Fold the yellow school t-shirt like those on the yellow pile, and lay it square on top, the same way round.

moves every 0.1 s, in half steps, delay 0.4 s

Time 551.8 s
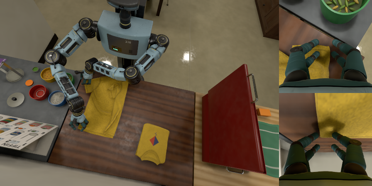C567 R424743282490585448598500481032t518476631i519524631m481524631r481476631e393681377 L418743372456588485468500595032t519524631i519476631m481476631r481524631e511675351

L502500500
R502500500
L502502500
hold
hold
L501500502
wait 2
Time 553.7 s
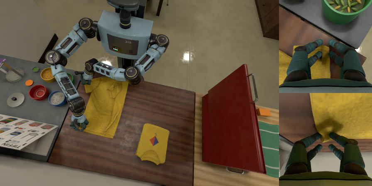C567 R425743282490585448598500481016t518483631i519516631m481515631r481484631e394681376 L419744370456588485468500595012t519515631i519486632m481484631r481515631e512676351

R508500500t500504500i500495500m500495500r500504500 L503500495t500495500i500506499m500505500r500495500
R506502499t500504500i500495500m500495500r500504500 Lt500495500i500506500m500505500r500494500
Rt500504500i500495500m500495500r500504500 L503502497t500494499i500506499m500506499r500493499
Rt500505500i500494500m500495500r500505500 Lt500493499m500507499r500492499
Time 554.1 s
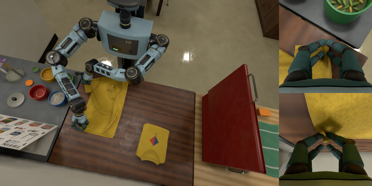C567 R426743282490585448598500481007t518488631i519511631m481510631r481488631e394681376 L419744369456588485468500595000t519509631i519493632m481489631r481510631e512676350

Rt500501500i500499500m500495500r500503500 Lt500496498m500504498r500495498
R502502499t500511495i500483492m500484492r500516493 L500504498t500490495i500517492m500515493r500485493
Rt500521488i500469480m500470480r500530481 Lt500481489i500529482m500528484r500472483
Rt500528482i500461470m500463469r500538471 Lt500473483i500540470m500538473r500461472
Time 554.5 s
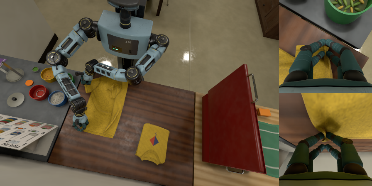C567 R427743281490585448598500481001t518491632i519508632m481505632r481492631e395681375 L419743369456588485468500595000t519506632i519494633m481491632r481508633e513675350

R502502500 Lt500472482i500541467m500540470r500460469
Rm500464470 Lt500473482
Lr500460469
hold
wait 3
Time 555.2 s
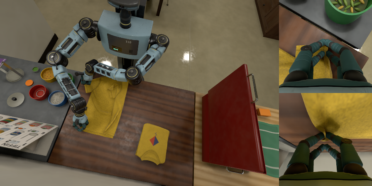C567 R427743281490585448598500481000t518492632i519507632m481503631r481493632e395681375 L419743369456588485468500595000t519504631i519495633m481491632r481508633e512676350

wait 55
R502500500500500502500 L502500499500498500500
R504494501499500504500 L505486497504494501500
R504488501499502506500 L507468496506486501500
R506482499499502506500 L511452496510480500500
R510476500498500508500 L517446496513476499500
R512474501498500508500 L524446495517474498500
R514476501500500508500 L529448490519472496500
R515478499501500506500 L536448488519468496500
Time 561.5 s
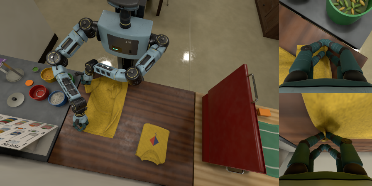C567 R427743281489585448598501481000t518492632i519507632m481503631r481493632e395681375 L419742368456589485465498594000t519504631i519495633m481491632r481508633e513675350

R517480498501500506500 L540452487520466494500
R517480498501500506500 L546454486520462492500
R519480498501500506500 L551458485521460490500
R521480499500500508500 L557460484521458488500
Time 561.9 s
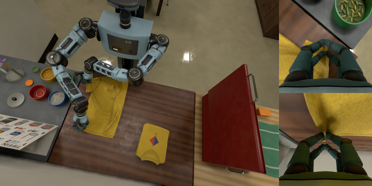C567 R428739281485584448598505481000t518492632i519507632m481503631r481493632e396680374 L422733367459590486452491587000t519504631i519495633m481491632r481508633e516672347

R523482499 L559466485521458488500
R521486499501500506500 L555474486517462488500
R519490498 L545480490513468489500
R515492499501500504500 L539484492510472490500
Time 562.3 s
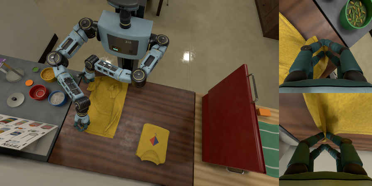C567 R430736281483584448598508481000t518492632i519507632m481503631r481493632e398679372 L429726365465593489435484575000t519504631i519495633m481491632r481508633e520670344

R513492499499500504500 L537486492508474492500
R515494499499500504500 L539490492506474493500
R515494499499500504500 L539490492506476493500
R515494499 L539492492506474493500
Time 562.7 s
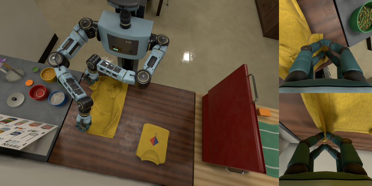C567 R433734280480583448597511481000t518492632i519507632m481503631r481493632e400678370 L438721362472596492420482557000t519504631i519495633m481491632r481508633e525668341

R515494499501500504500 L539492492506474491500
R515496499 L539494492504474491500
R514496501501500504500 L538494494504474493500
R514496501 L538496494504474493500
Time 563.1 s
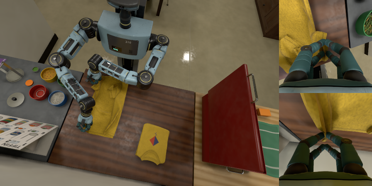C567 R435733280478583448597513481000t518492632i519507632m481503631r481493632e402677369 L444720361477597492412483544000t519504631i519495633m481491632r481508633e529668340

R515496499499500504500 L538496494502474492500
R515498499499500504500 L540498495502474492500
R515498499 L540500495499474494500
R513498499499500504500 L538500494499474494500
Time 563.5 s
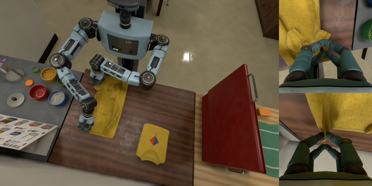C567 R437733279477583449597515481000t518492632i519507632m481503631r481493632e404677368 L450718359483598492406486531000t519504631i519495633m481491632r481508633e532667339

R515498499 L540502495499472494500
R516500500501500504500 L549504493498466491500
R521502499501500506500 L560508491496458491500
R523504499501500506500 L566512491494452490500
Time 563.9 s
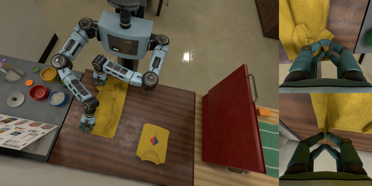C567 R439732279475582449597517481000t518492632i519507632m481503631r481493632e406677366 L456718358487599491402489516000t519504631i519495633m481491632r481508633e535666338

R525504498501500506500 L568516491492452492500
R523506499501500506500 L565522492489452493500
R521508499501500506500 L561526495489454493500
R519512498500500508500 L554532496489456495500
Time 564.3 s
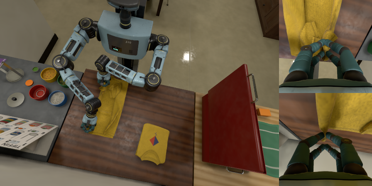C567 R442733278473582449596519481000t518492632i519507632m481503631r481493632e408677365 L463719357493599488400493499000t519504631i519495633m481491632r481508633e539666337

R519514498 L550534497488458497500
R516516500500500508500 L546540498488462499500
R515516499 L541542499488464499500
R510516500500500508500 L533546501489466502500
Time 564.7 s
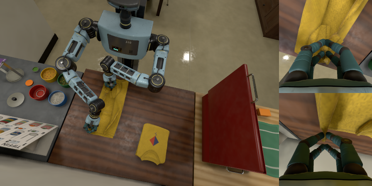C567 R445734278470581449595523481000t518492632i519507632m481503631r481493632e412678363 L474722355501598483404496472000t519504631i519495633m481491632r481507633e544666336

R510516500 L526548502491470502500
R506518501501500506500 L520550503493472503500
R506518501501498506500 L514548503495476503500
L510536502
